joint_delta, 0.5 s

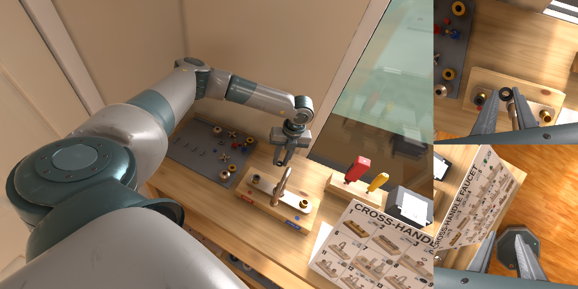R joints 103 58 -95 130 -81 90 -54, 463 -276 407, 0 0 -100, -82 -58 0, 40. L joints 74 40 -94 94 -103 78 -85, 620 242 170, 0 0 -100, 63 -77 -1, 28. Torso joints 872. Base. Head 47 48. Camera 109 58 815, 45 49 -75, 73 -68 0

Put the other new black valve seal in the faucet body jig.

R500500500501500500501500 L485363498472470513611490 B500500500
